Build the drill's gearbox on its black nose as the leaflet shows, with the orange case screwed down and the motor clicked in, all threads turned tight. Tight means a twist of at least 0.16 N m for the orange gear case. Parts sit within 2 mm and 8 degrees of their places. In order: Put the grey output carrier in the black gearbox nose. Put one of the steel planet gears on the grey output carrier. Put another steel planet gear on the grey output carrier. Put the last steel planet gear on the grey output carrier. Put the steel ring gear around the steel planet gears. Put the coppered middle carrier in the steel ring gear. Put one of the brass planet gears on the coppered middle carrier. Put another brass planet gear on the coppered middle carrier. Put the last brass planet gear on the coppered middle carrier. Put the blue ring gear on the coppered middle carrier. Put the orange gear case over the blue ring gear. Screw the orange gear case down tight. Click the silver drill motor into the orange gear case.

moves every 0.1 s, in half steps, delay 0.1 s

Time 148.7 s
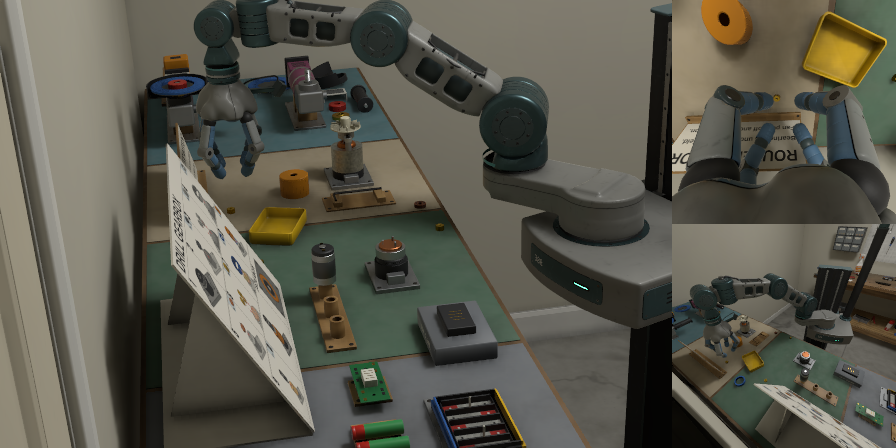C524 R440684727500600500438500421045t500468657i532500658m500532657r468500658e511623712

R492526505
R500516500
R500508500e500490494
hold
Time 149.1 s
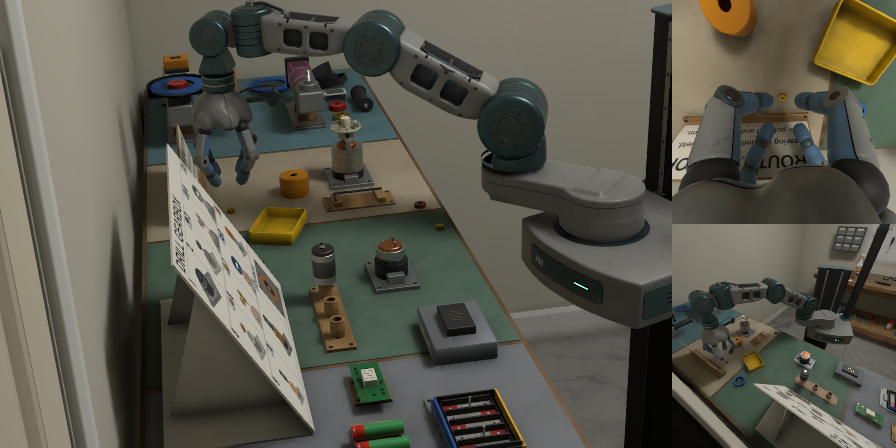C524 R438688729500600500438500421045t500468657i532500658m500532657r468500658e508627713

hold
hold
hold
hold
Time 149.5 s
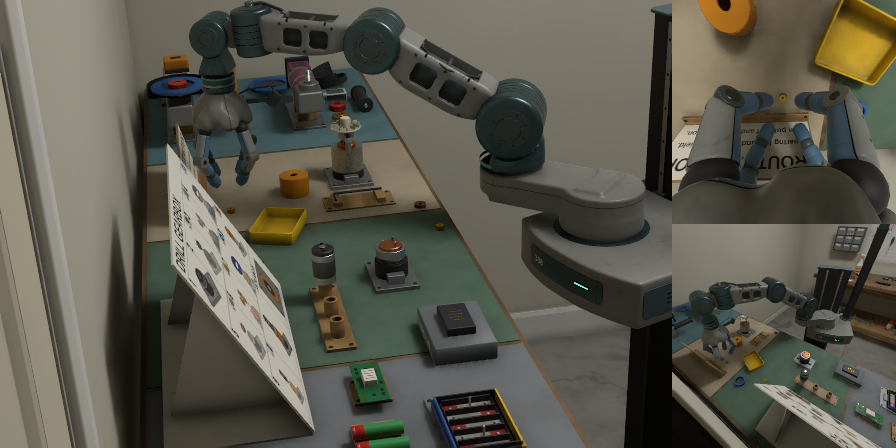C524 R438689729500600500438500421045t500468657i532500658m500532657r468500658e508626712

Rt500505500i494500500m500494500r507500500
Rt500511500i488500500m500488500r513500500
Rt500511500i488500500m500488500
Rt500505500i494500500m500495500r506500499
Ri498500499m500499499r502500499
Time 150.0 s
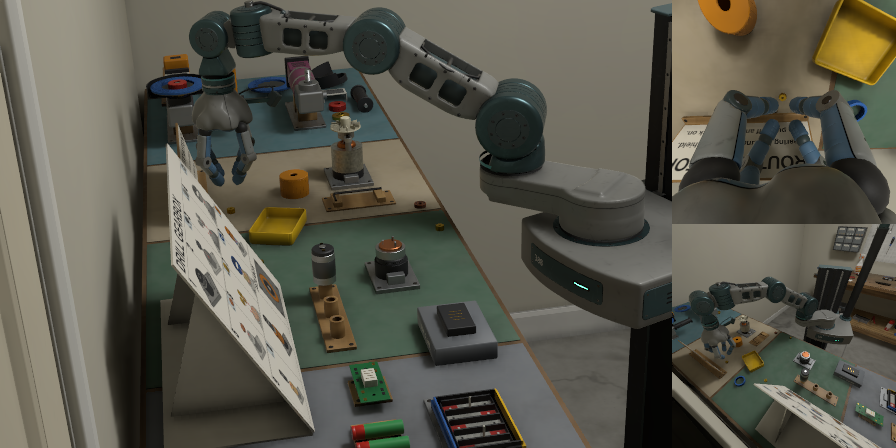C524 R438689729500600500438500421025t500478657i522500658m500522658r479500658e508626712

Rt500505498i492500496m500492496r509500496
Rt500503500i498500500m500498500r501500500
Rt500505498i492500497m500492497r508500497
Rt500510495i484500492m500485492r515500492
Rt500501499i498500499m500498499r502500499
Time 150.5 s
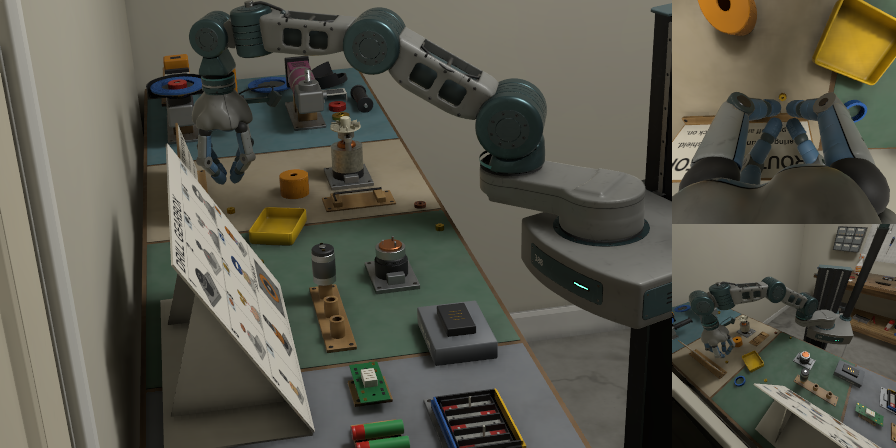C524 R438689729500600500438500421018t500481657i518500656m500518656r483500656e508626712

R500504500t500496502i507500503m500506503r493500503
R497518501t500494504
R497532503i506500503m500505503
R497546503
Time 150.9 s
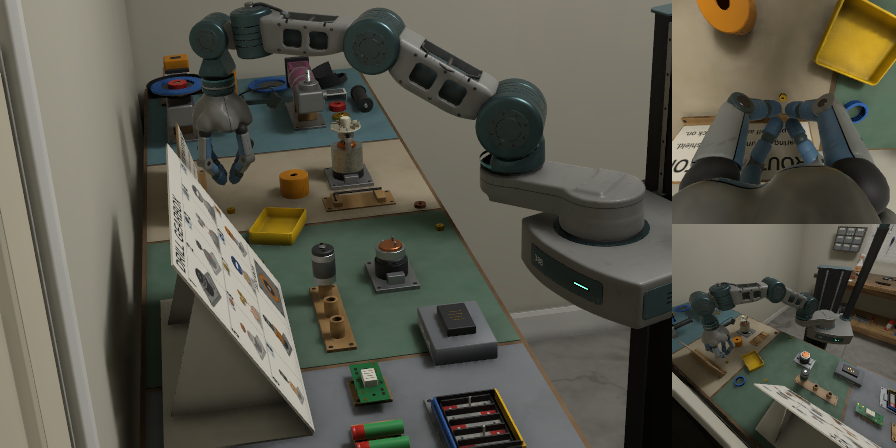C524 R438690729500600500438500421017t500481657i517500656m500517656r483500656e508626712

R499552502
R500546500
R500536500
R499526502
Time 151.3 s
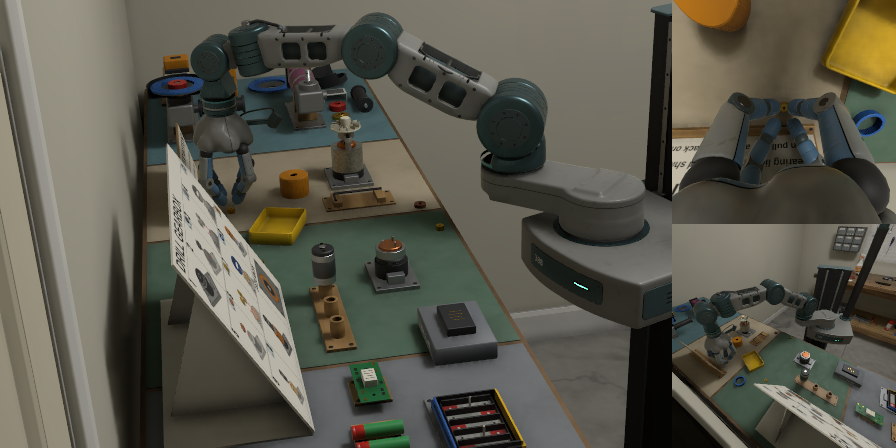C524 R437700729500600500438500421020t500480658i519500657m500519657r481500657e507628713

R499516502
R500506500
R501502498
hold
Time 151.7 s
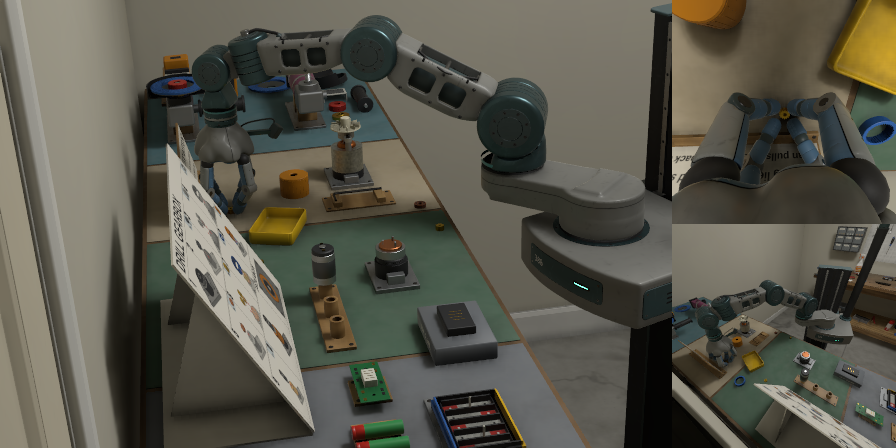C524 R437704729500600500438500421020t500480658i519500657m500519657r481500657e507629713

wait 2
Rt500503499i498500499m500498499r502500499
Rt500506497i493500497m500493497r506500497
Rt500502499i498500499m500498499r501500499
Rt500503499i495500498m500495498r505500498
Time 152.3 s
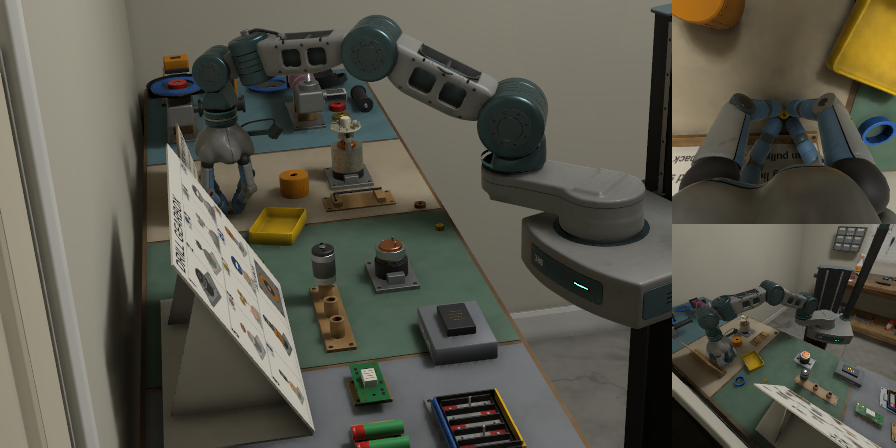C524 R437704729500600500438500421013t500484656i516500656m500516656r484500656e507629713

Rt500504498i493500497m500493497r507500497
Rt500505497i492500496m500492496r509500496
Rt500498502i503500503m500503503r497500503
Rt500497502i503500502m500503502r497500502
Rt500500501i499500500m500499500r501500500
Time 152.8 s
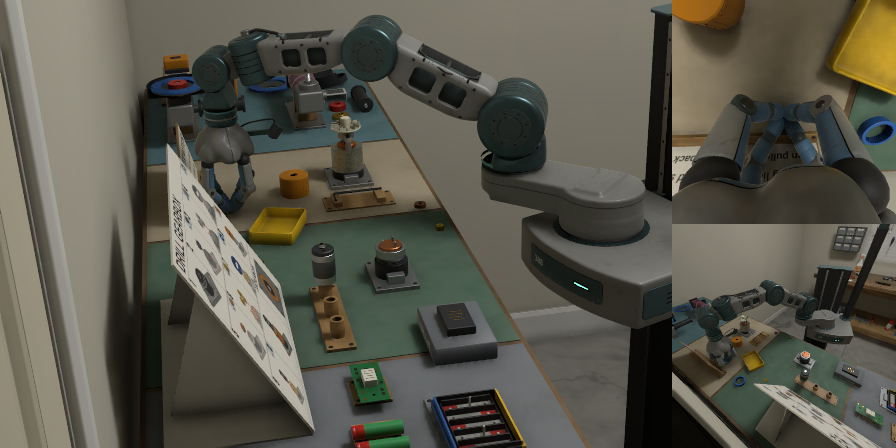C524 R437704729500600500438500421006t500487655i512500654m500512654r488500654e507629713

Rt500499500i501500500m500500501r499500500
R506500502t500499501i503500502m500502502r497500502
R514500507m500503502
R524500511
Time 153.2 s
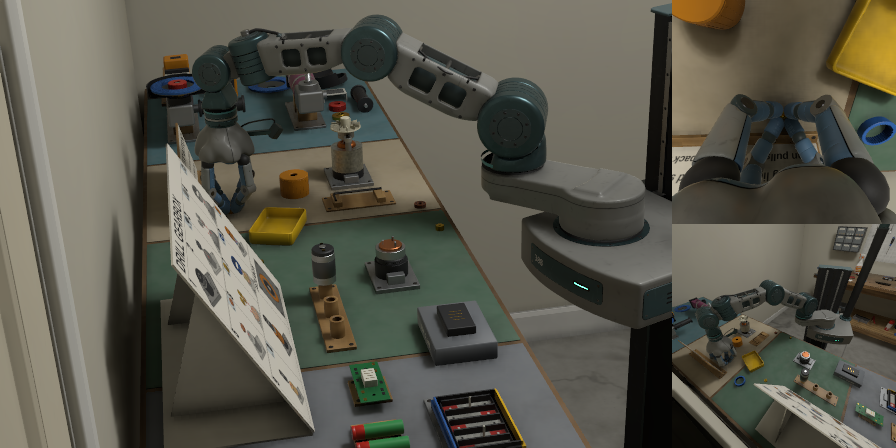C524 R438704729500600500438500421011t500485656i514500656m500514657r486500656e507629713

R533500514
R537500516
R537498516
R529498513
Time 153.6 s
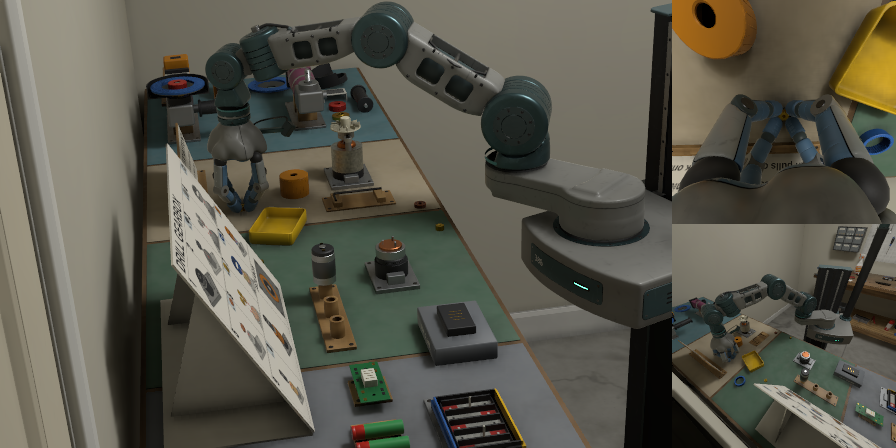C524 R444704732500600500438500421013t500484657i517500658m500516658r483500657e513623716

R522500510
R512500507
R506500502
hold
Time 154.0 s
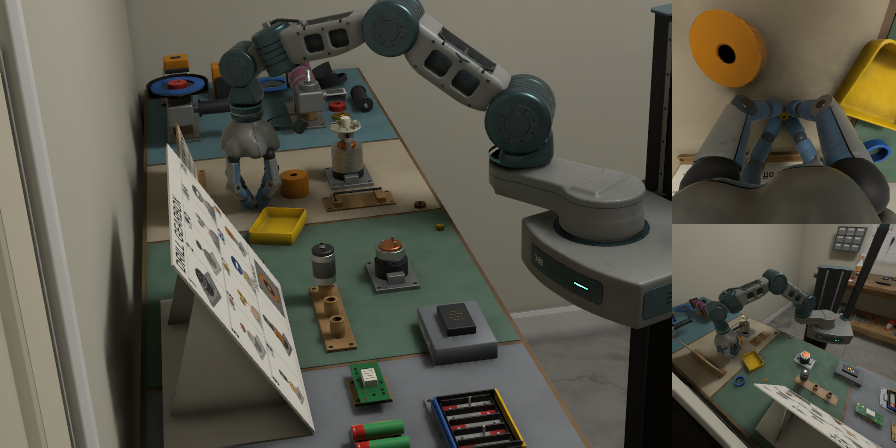C524 R449704735500600500438500421013t500484657i517500658m500516658r483500658e517620718

hold
hold
Rt500495500i505500500m500505500r495500500
hold
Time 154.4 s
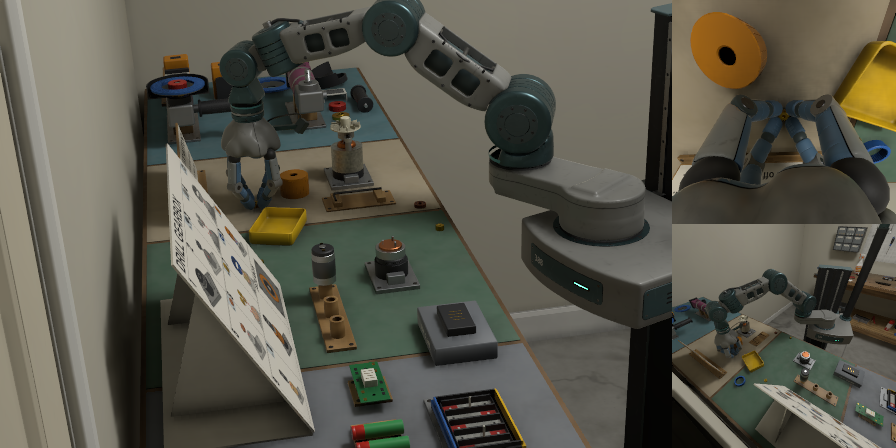C524 R449704735500600500438500421013t500484657i517500658m500516658r483500658e517620718

hold
hold
R500492500
R500478500
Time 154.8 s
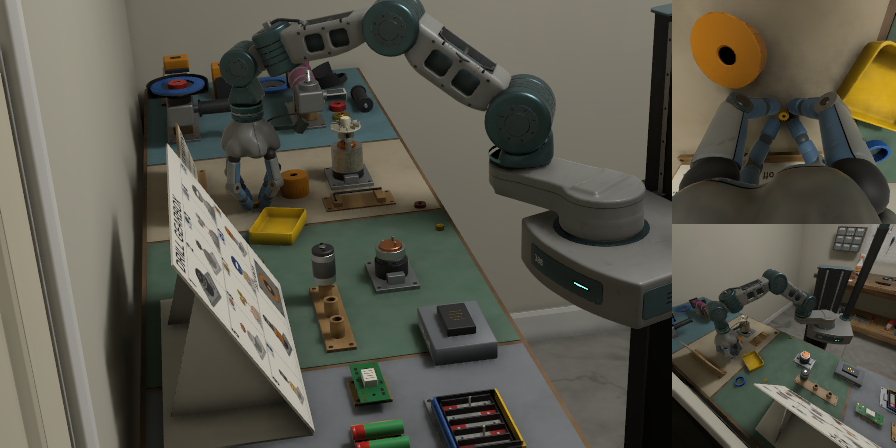C524 R449704735500600500438500421023t500479657i521500658m500521658r479500658e517620718

R500464500
R501454498
R500454500
R500462500
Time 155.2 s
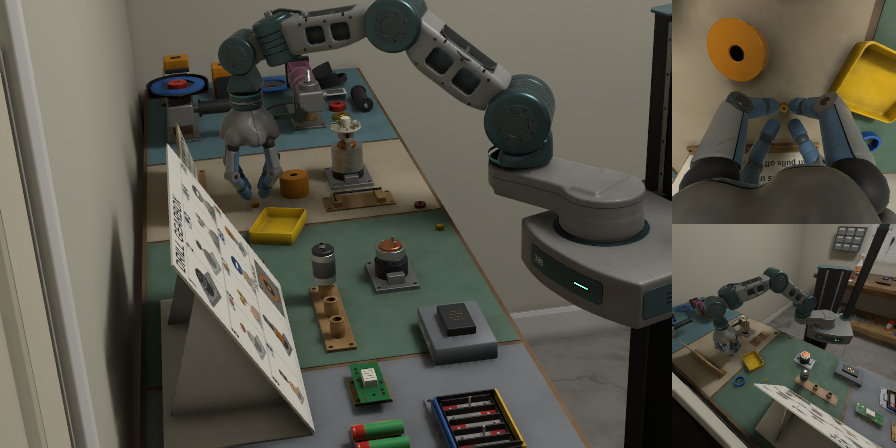C524 R449699735500600500438500421023t500479657i521500658m500521658r479500658e518618717

R500476500
R500488500
R500494500
hold
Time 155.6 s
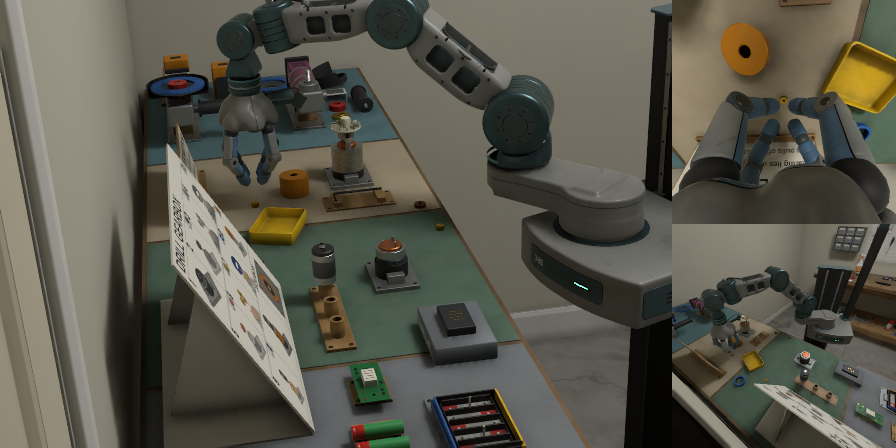C524 R449692735500600500438500421023t500479657i521500658m500521658r479500658e518617716

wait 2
Rt500496501i505500502m500504501r495500502
Rt500479506i531500507m500521506r477500506
Rt500456506i563500503m500547506r432500501
Rt500439500i581500489m500562500r409500484
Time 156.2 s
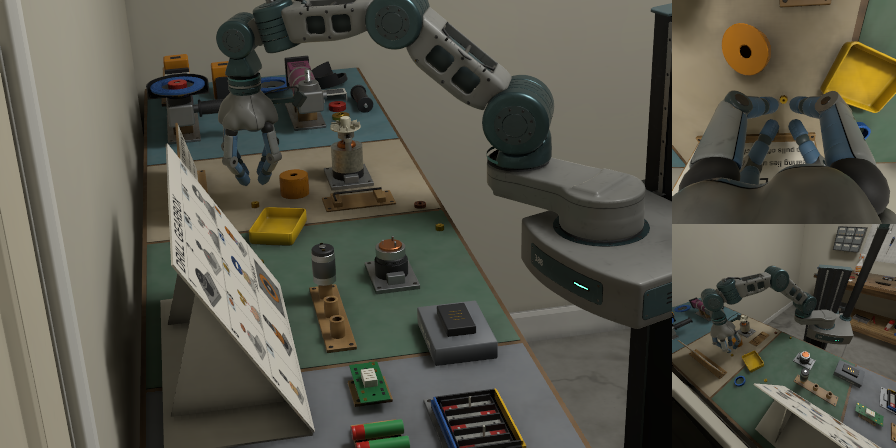C524 R449691735500600500438500421034t500473659i528500660m500526659r473500660e518617716

Rt500451495i568500481m500555494r422500476
Rt500469493m500534493
Ri521500487r481500486
Ri516500488r492500493
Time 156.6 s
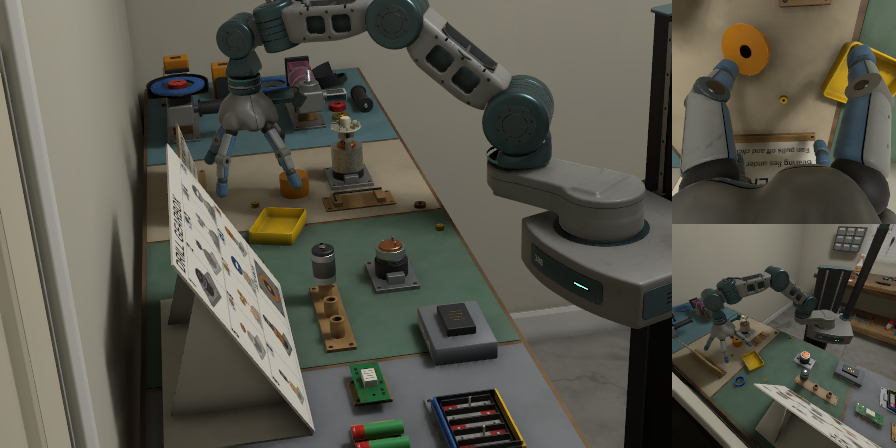C524 R449691735500600500438500421157t500412659i609500650m500588659r384500645e518617716

Ri510500492
R500498500500508500500t500512500i507500494m500489500
R500494500500524500500
R500492500500534500500t500511500m500489500e502500501
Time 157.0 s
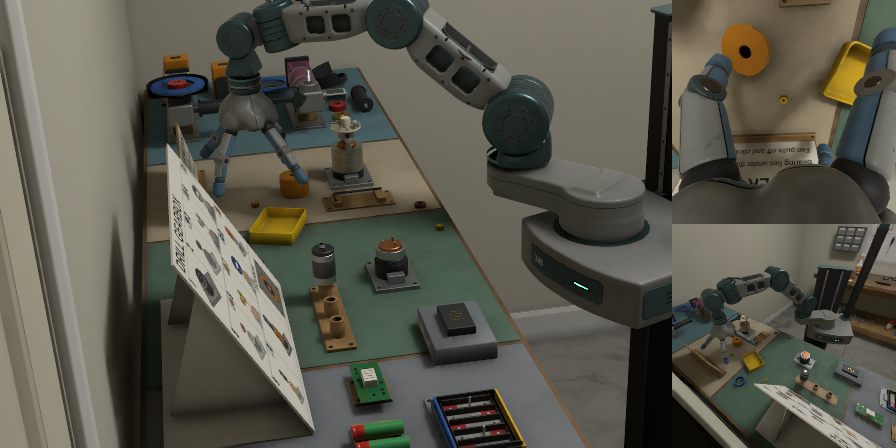C524 R449691735500600500436500423160t500409658i623500639m500591658r377500639e518617716

R500492500500536500500t500511500m500491499e502500501
R500492500500536500500t500511500m500490499
R500492500500536500500t500511500m500490500
R501492498500536500500t500511500m500489500
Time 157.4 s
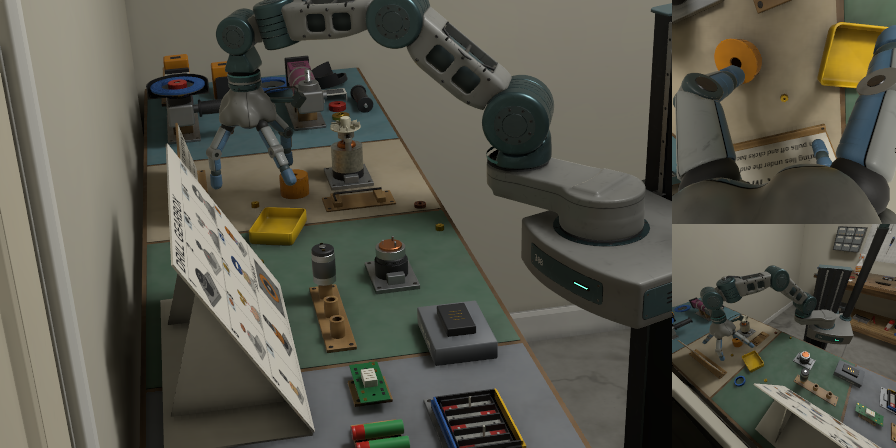C524 R449689735500600500419500442132t500426658i624500638m500577658r376500638e518616716

R500492500500536500500t500511500m500489500
R500492500500534500500t500511500m500489500
R500492500500534500500t500511500m500489500
R500492500500536500500t500512500m500489500
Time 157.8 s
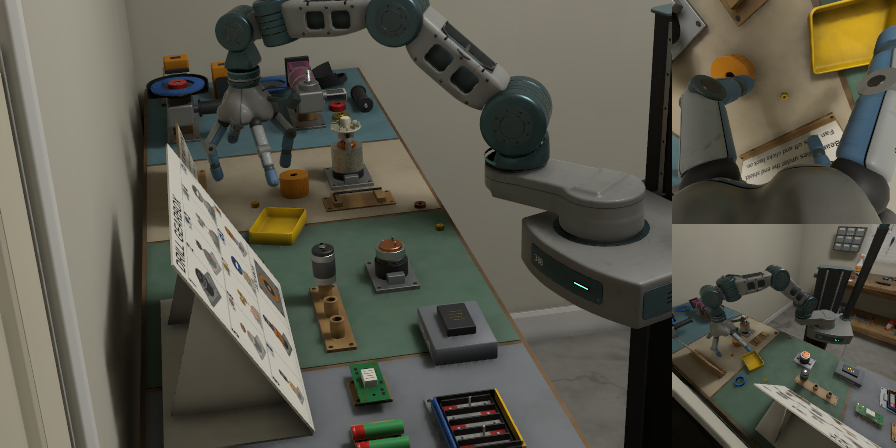C524 R449688735500600500406500465106t500439658i624500638m500564658r376500638e518615715

R500494500500536500500t500512500m500489500
R501498498500536500500t500512490m500488499
R500502500500536500500t500513479m500488493
R499506502500536500500t500513472m500488485
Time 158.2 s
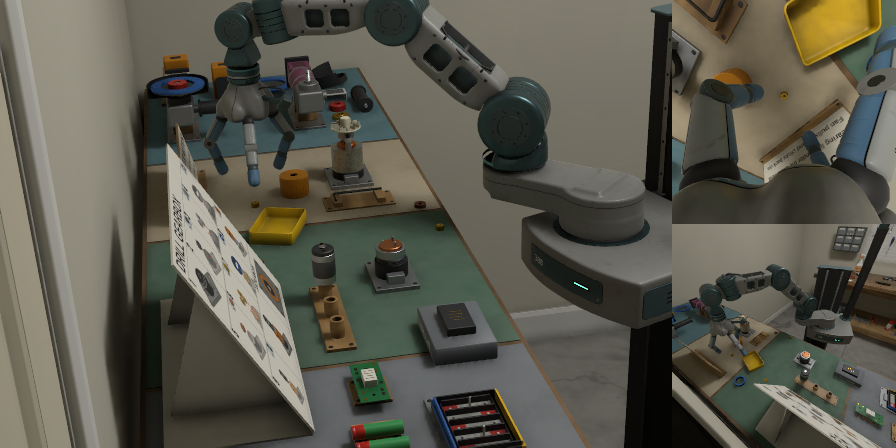C524 R449687734500600500400500492079t500454656i624500638m500552658r376500638e518615714

R500508500500534500500t500511479m500487476
R501512498500532500500t500510489m500488476e501504504
R500514500500530500500t500510496m500489482
R501520503500522500500t500512499m500490491
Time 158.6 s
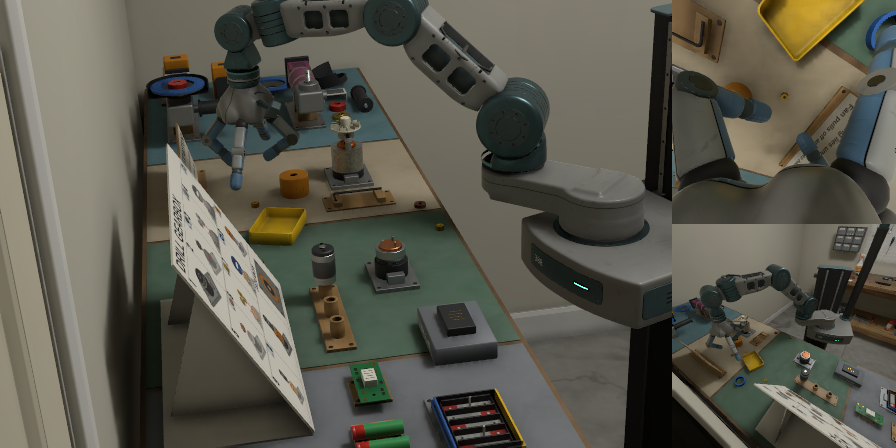C524 R449688734500600501402500518047t500470629i624500638m500536637r376500638e518615714

R500524500500510500500t500505500m500491497
R501522498t500505500m500489499
R500512500t500502498i499500501m500496497
R500506500t500502500i501500500m500496500
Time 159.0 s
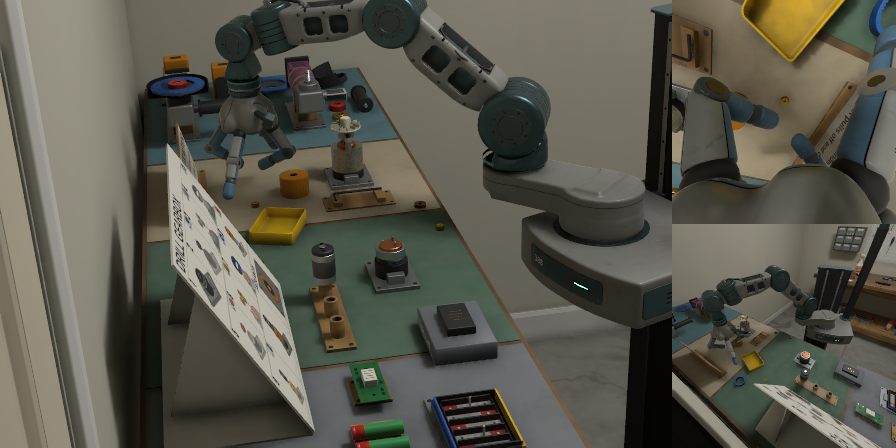C524 R449693735500600501404500528026t500479628i624500638m500524628r376500638e517616715

Rt500502499i499500501m500497498
Rt500504497i494500505m500492495r503500503
Rt500501499i499500500m500499499r500500499
Rt500503499i497500503m500496498r502500502
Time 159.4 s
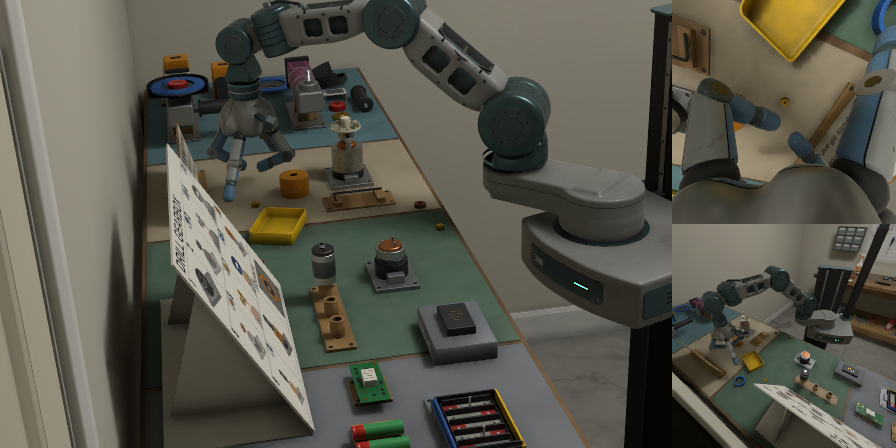C524 R449694735500600501404500528018t500482626i623500639m500519626r377500639e517616715

Rt500498502i504500497m500502503r498500498
Rt500498502m500501503
R500512500
R499532502
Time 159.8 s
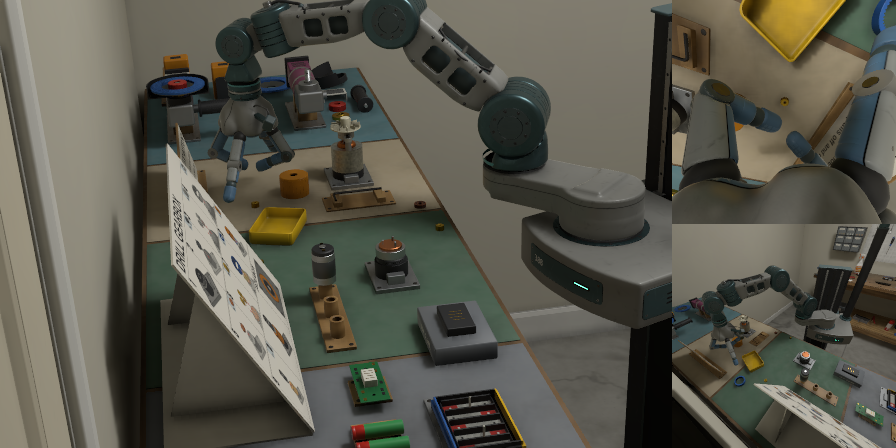C524 R449694735500600501404500527016t500482626i623500639m500518626r377500639e517616715

R497550503
R497558501
R500556500
R500544500499500502500
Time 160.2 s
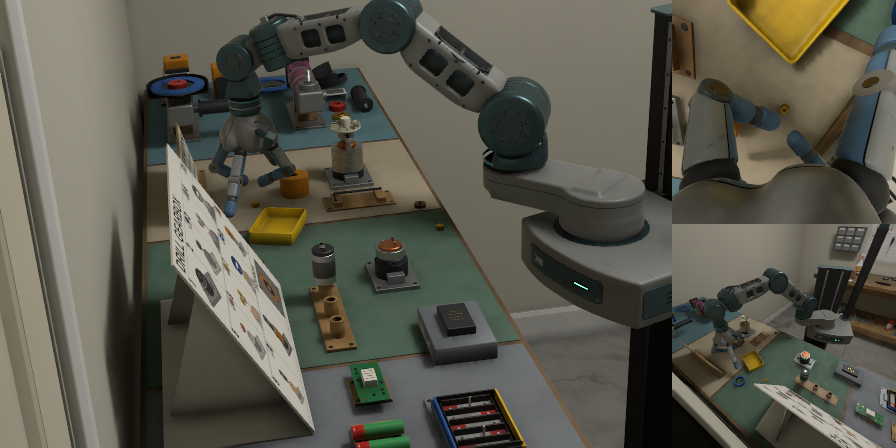C524 R448701735500600501404500528018t500481627i624500638m500518627r376500638e515619716

R500530500
R500518500
R500510500
R500510500i501500499
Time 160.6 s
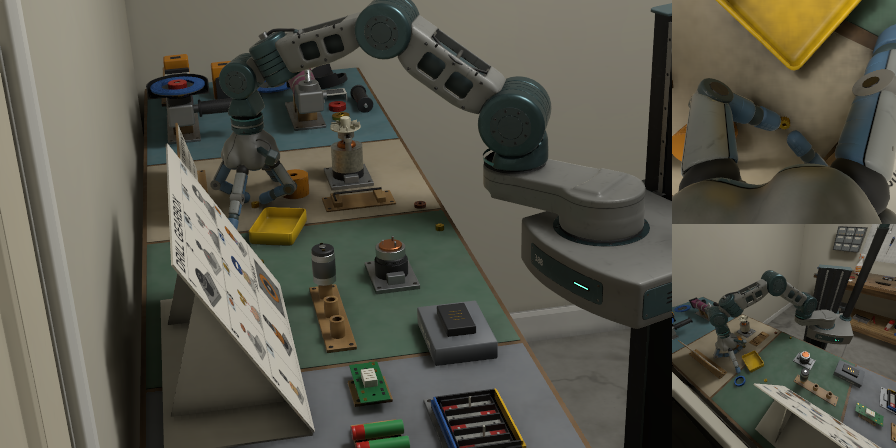C524 R448710735500600500404500528018t500481627i624500638m500518627r375500638e514621716

R500512500i501500499
Rr501500501
hold
hold
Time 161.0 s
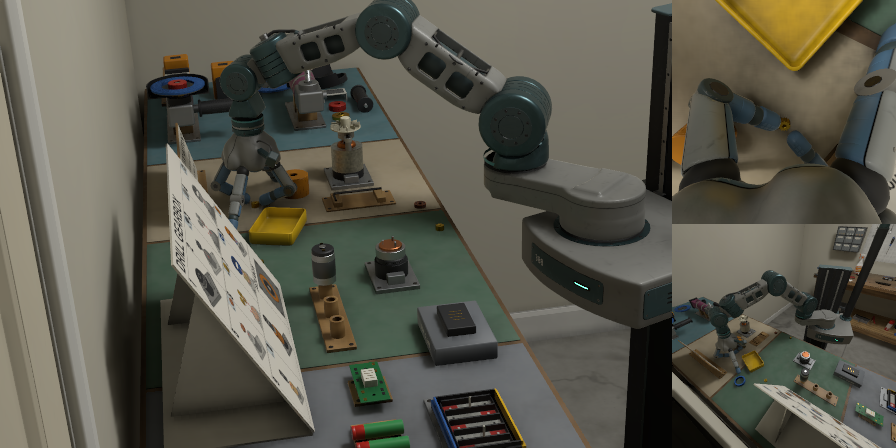C524 R448711735499600500404499528018t500481627i626500636m500518627r375500637e514621716

Rt500505500i498500502m500495500
hold
Rt500505500m500495500
Rt500505500m500495500
Rt500505500m500495500
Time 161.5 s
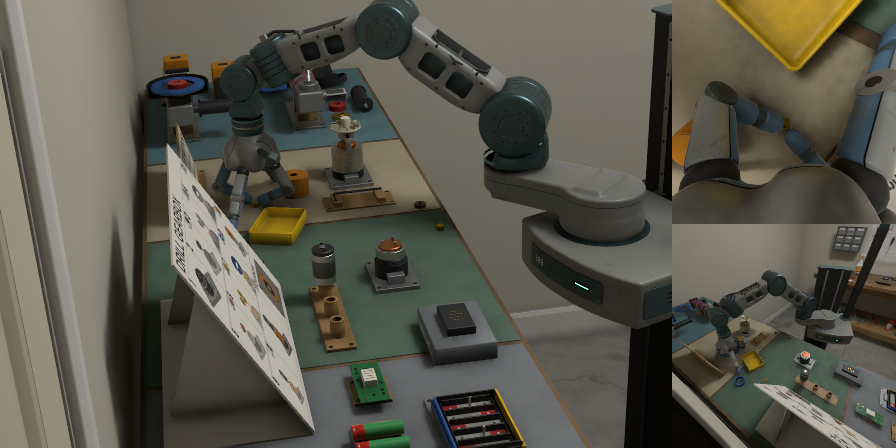C524 R448711735499600500404499528010t500486627i626500636m500515627r374500637e514621716

Rt500505500m500495500
Rt500501499m500499499
Rt500502497i496500504m500497496r504500503
R500502500i493500507m500496496r507500507
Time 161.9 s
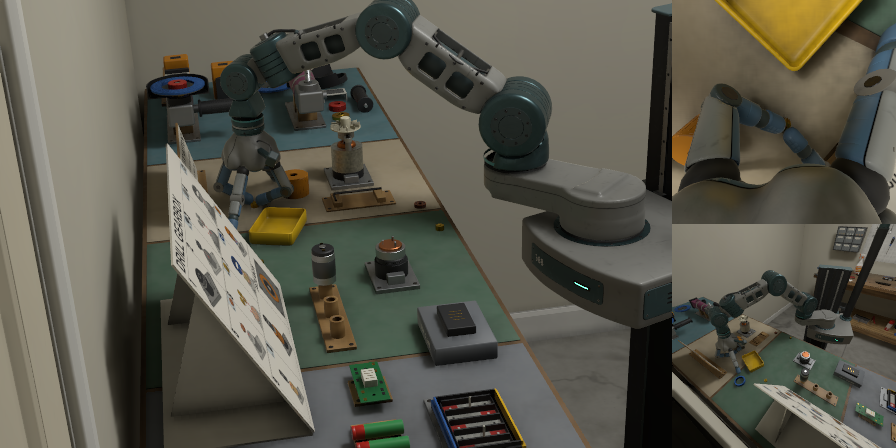C524 R448711735499600500404499528004t500489628i626500637m500512628r375500637e514621716

R500488500r506500506
R503466499i493500507r506500506
R504442495i492500506r507500506
R511422487500502500500i493500506r507500506
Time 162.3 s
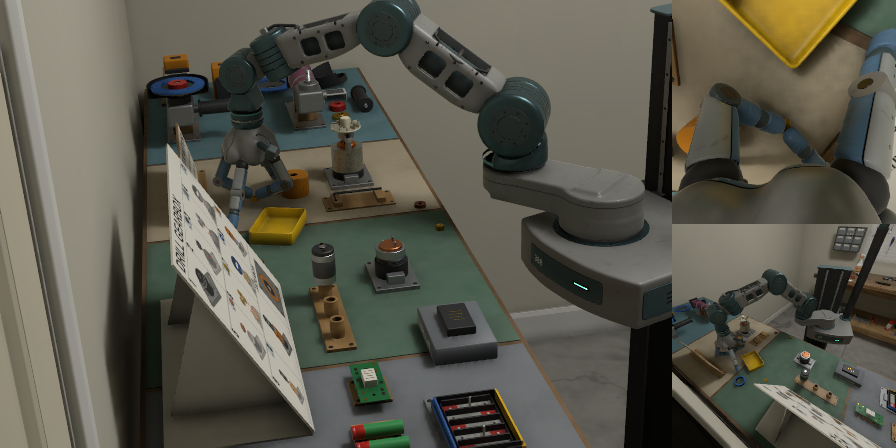C524 R448706735500600500404499528005t500489628i619500643m500512628r380500642e515619716

R520412473
R535416457501502498500i493500505r505500504
R546430442501502498500i497500502e554450475
R555446431498502499500e561452473
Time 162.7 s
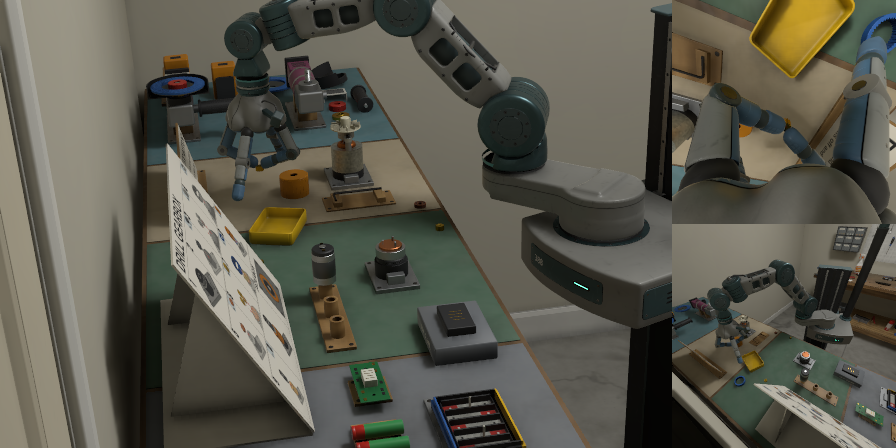C524 R454688728499600501404499529005t500489628i611500649m500512628r387500647e522610712

R562462424498504499500i498500501e564454470
R564474417e565460468
R565484415i496500502e562466469
R566490418499502497500i496500502e561472473
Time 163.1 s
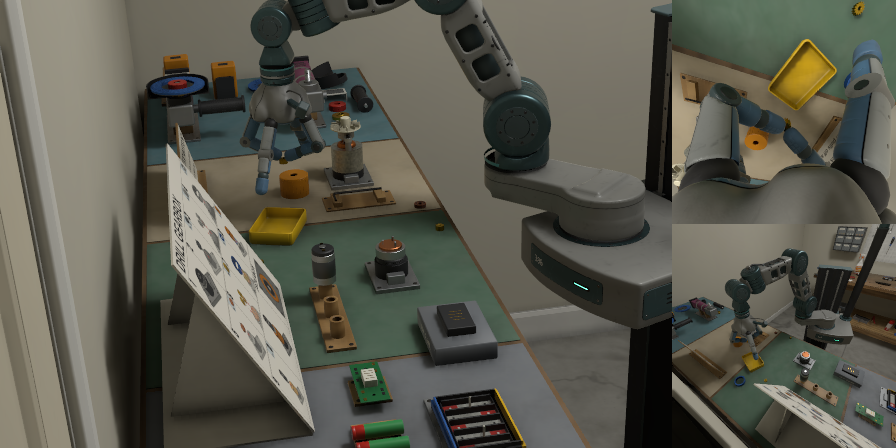C524 R465681714499600500405499531005t500489628i609500650m500512628r388500648e536600706

R565494415i496500502
R567496416499502497500i495500503
R567496416
R567494416498502499500
